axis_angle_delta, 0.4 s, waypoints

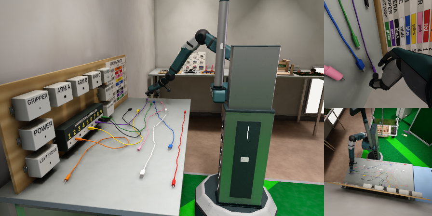R 288 636 42, 51 20 -83, -26 96 8, 15, tips 18 26 106, 17 68 108, 7 44 74. Base. Camera -1382 338 491, 94 12 -31, 13 -99 -1

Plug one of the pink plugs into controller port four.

position: -5.0 -8.7 0.0; rotation: -0.15 0.14 0.98 2.1; gripper: 1.5; thumb: 0.0 0.0 0.0; index: 0.0 -0.1 0.0; middle: 0.0 0.0 0.0
